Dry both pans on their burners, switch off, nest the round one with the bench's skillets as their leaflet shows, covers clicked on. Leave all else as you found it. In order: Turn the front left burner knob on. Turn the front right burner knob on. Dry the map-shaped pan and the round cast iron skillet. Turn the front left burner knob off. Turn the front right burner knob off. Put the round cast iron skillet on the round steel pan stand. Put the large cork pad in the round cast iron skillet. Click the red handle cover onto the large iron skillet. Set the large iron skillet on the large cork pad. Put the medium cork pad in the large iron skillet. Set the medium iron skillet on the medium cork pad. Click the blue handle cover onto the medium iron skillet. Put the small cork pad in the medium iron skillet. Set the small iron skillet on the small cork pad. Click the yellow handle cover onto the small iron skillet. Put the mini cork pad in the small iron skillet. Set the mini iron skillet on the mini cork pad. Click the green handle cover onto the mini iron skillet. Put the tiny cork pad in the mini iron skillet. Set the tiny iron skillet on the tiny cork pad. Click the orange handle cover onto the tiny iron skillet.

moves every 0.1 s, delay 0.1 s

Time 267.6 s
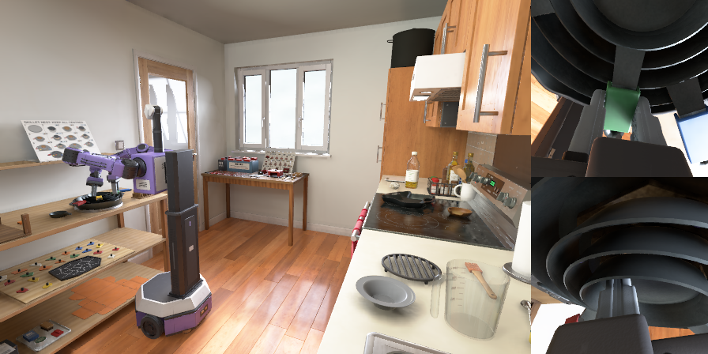C511 R207626728512585448573528563000e270553793 L244620733499600500487500599028e231547652

L498508500
L498504500
L498500500
L498496500
L498495500
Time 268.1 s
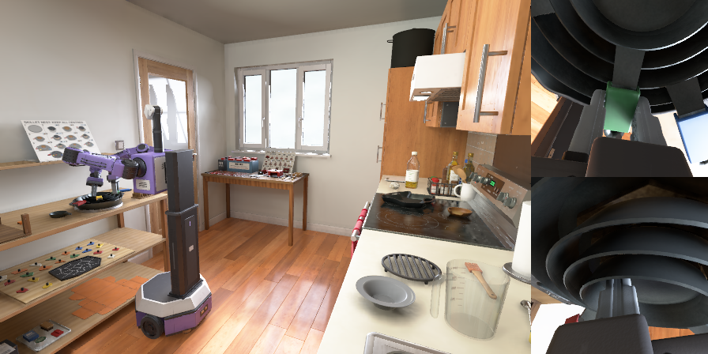C511 R207626728513585448573528563000e270553793 L243620733500600500487500599028e231547652

L498494500
L499494500
L499495500
L499496500
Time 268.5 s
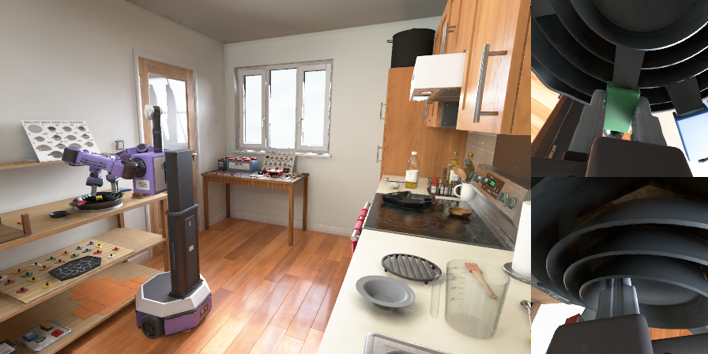C511 R207626728513584448573527563000e270553793 L243619733502600500488500599028e231546651

hold
hold
hold
hold
hold
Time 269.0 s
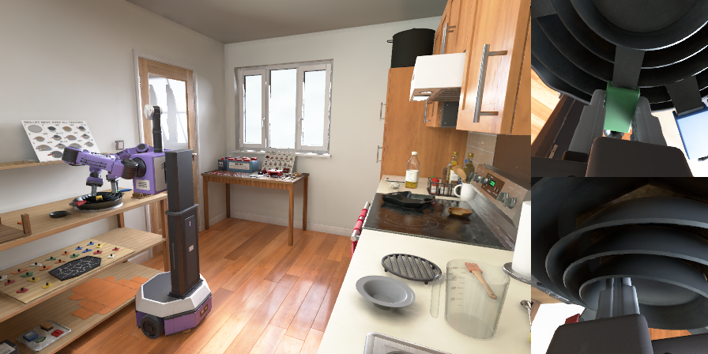C511 R207626728513584448573527563000e270553793 L243619733502600500488500599028e231546651

hold
hold
hold
hold
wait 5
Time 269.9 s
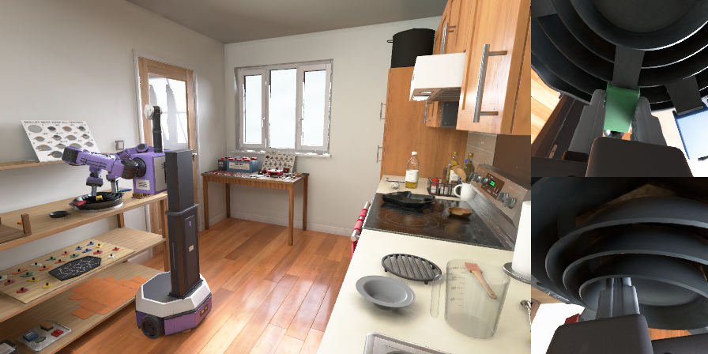C511 R207626728513584448573527563000e270553793 L243619733502600500488500599028e231546651

hold
hold
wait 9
L499498500500500501511
hold
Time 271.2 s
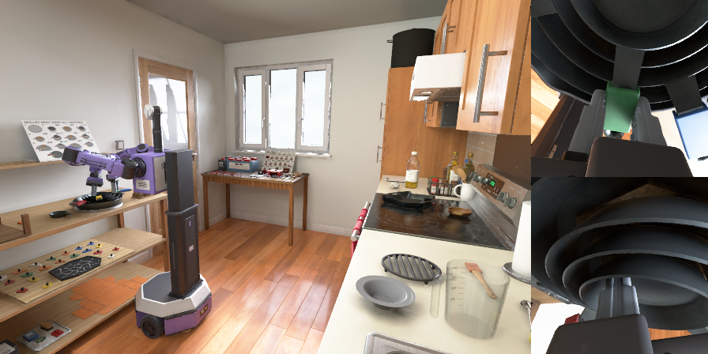C511 R207626728513584448573527563000e270553793 L243619733501600500487500599028e231546651

hold
hold
R499506500 L498497500
R499502500 L498484499e503495496
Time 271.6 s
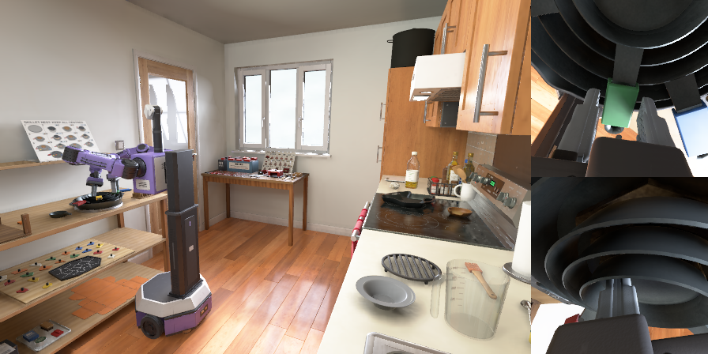C511 R207626728513584448573527563000e270553793 L243618733500600500487500599039e231546651

R499496501 L494473495501501500500e507491489
R499485501 L485473485502501500500e510497474
R500473501 L475481472504501500500e513508460
R502464502501500501500 L465492459505500501500e518519445
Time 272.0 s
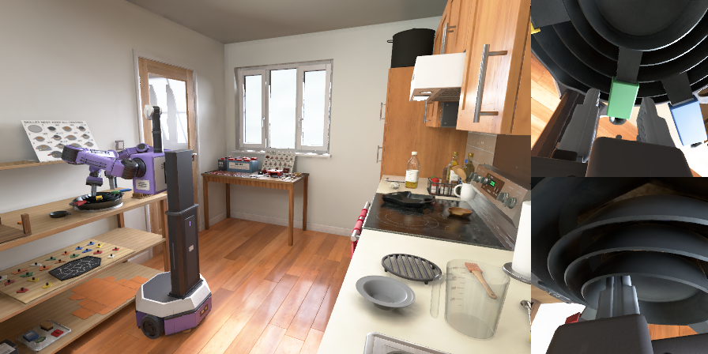C511 R206624728514585448573527563000e270553793 L241611730500600501488499599039e233544648

R505462505502499501500 L458501450506500501500e523527439
R510466510503498501500 L454506445507501501500e529530439
R515473516505497502500 L452508444507501501500e533531442
R523483525507495503500e516471522 L452509444507501501500e535530450
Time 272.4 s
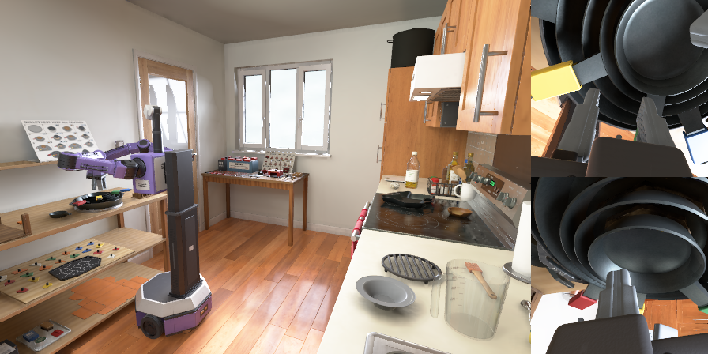C511 R209612731513586451572526565000e273543796 L226611713500599510489490599039e242553626

R529491533509494504500e519469526 L452509443507501501500e535528457
R535497539511492504500e523469528 L452509443506501501500e533525464
R537501542512492505500 L451509442506500501500
R539503543513491505500 L451509442506500501500
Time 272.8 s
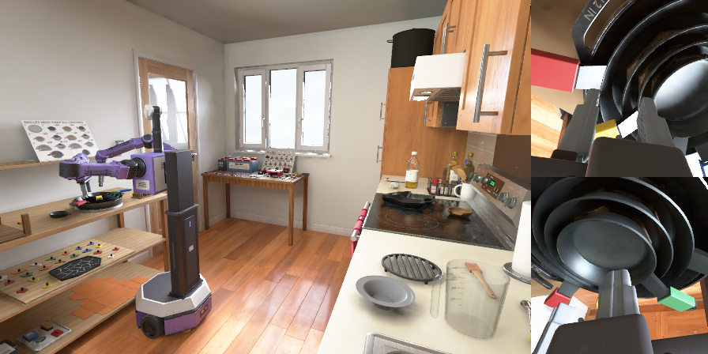C511 R217610740511591460566523571000e278536802 L213613698499599517490483598039e250560615

R539504544513491505500 L451509442507500501500
R539504545513491505500 L451508443507501501500
R539504545513491505500e532474520 L452509444507501502500
R539504545513491505500e533476519 L454511446507501502500
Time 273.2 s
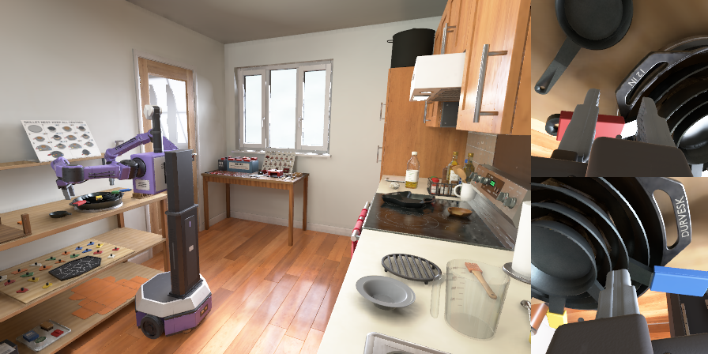C511 R230611755508596475557516580000e290524811 L195616678499597526491474596039e258565609

R539504544513492505500e534477518 L459515451506500501500
R539503544513492505500 L468523462504500501500
R539503544513492505500 L478531474503500501500
R539503545513491505500 L488540486
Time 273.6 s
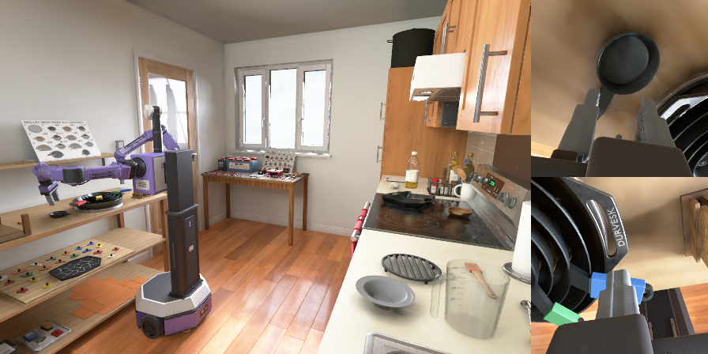C511 R241612767504599487550509586000e298518815 L185621666499595531492469595039e259566608

R536503541512492505500e535484511 L494541494
R525502529 L498531498
R514502516505497501500
hold
